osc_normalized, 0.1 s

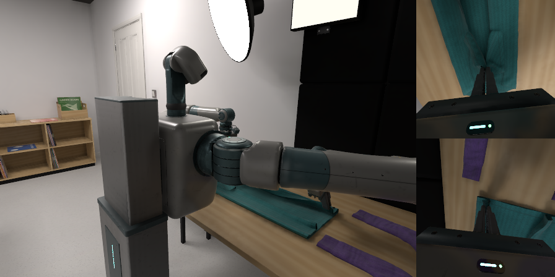R 554 -302 46, 52 0 -85, -85 0 -52, 4. L 471 192 104, 0 0 -100, -100 -1 0, 5. Base. Camera -361 -643 512, 63 74 -22, 76 -65 0

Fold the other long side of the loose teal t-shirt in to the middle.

[-0.015, -0.001, -0.023, -0.005, -0.023, -0.001, 1.00, -0.041, -0.002, -0.059, 0.000, 0.000, 0.000, 0.90, 0.000, 0.000, 0.000]
